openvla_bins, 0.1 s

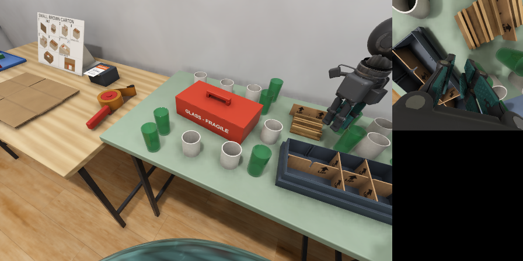R 417 -29 552, 0 71 70, 95 -22 22, 21. Base. Camera 497, 0 -71 -70

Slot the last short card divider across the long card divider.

130 122 136 128 117 117 48 128 128 128
